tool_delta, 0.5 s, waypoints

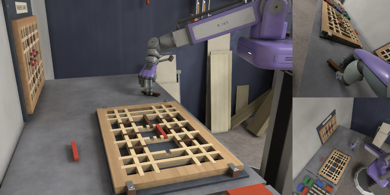R 19 383 1134, 0 100 0, -35 0 -94, 8, tips 16 36 121, 23 60 122, 6 58 123, -8 30 73, -16 30 63. Base. Camera 1202, 0 34 94, 100 0 0

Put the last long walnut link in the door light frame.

R500504477500500501492t501515495i499493498m500491496r500498493l501499496 B500500500
